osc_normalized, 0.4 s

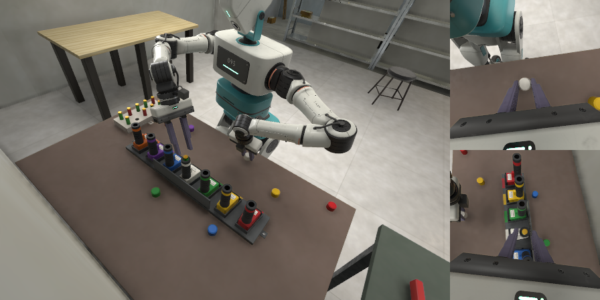R 502 187 194, 0 42 -91, 100 0 0, 36. L 210 247 42, -40 -10 -91, -24 97 0, 33. Base. Camera 779 674 747, -50 -51 -70, -77 63 9

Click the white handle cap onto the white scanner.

[0.060, -0.601, 0.061, -0.100, -0.013, 0.345, 0.43, 0.320, -0.054, 0.218, 0.000, 0.003, 0.143, 1.00, 0.000, 0.000, 0.000]
